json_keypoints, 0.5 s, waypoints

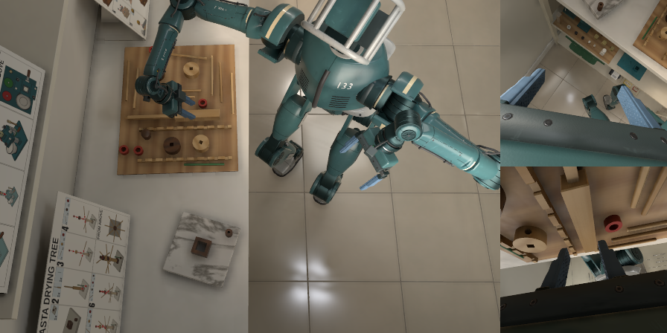R 349 -364 83, -35 45 -82, -78 -63 -1, 44. L 315 216 337, 45 -26 -85, -52 -86 -1, 110. Base. Camera 882 251 1614, -29 -20 -94, -58 81 1
{"right": {"points": [391.2, -417.9, 181.9, 373.9, -343.9, 83.8, 324.4, -383.8, 83.0]}, "left": {"points": [260.9, 247.7, 439.7, 281.5, 160.8, 336.5, 348.4, 272.2, 337.9]}, "base": [0.0, 0.0, 0.000]}

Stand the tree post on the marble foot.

{"right": {"points": [387.6, -422.8, 124.9, 370.5, -349.4, 26.2, 320.4, -388.5, 26.3]}, "left": {"points": [258.3, 250.5, 439.7, 279.2, 162.8, 337.3, 347.2, 273.6, 338.7]}}
